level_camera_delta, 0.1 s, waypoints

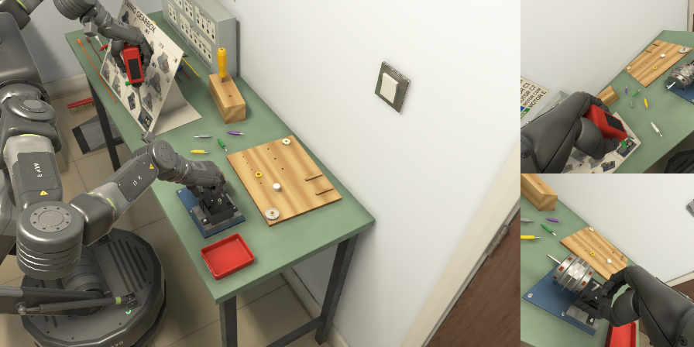R -115 880 771, 6 100 3, 86 -7 51, 15, tips 15 32 124, 24 62 126, 6 62 125, -10 40 66, -22 39 60. L -322 708 1069, 0 100 1, -93 0 -36, 36, tips 15 -20 124, 21 -70 125, 4 -71 125, -13 -68 121, -27 -67 109. Base. Camera 992, 2 72 69, 100 -3 0

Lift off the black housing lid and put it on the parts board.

R499508500500499500501t500500500i500500500m500500500r500500500l501500500 L500499500500500500486t502461485i499522493m500513495r501506498l500500500 B500500500
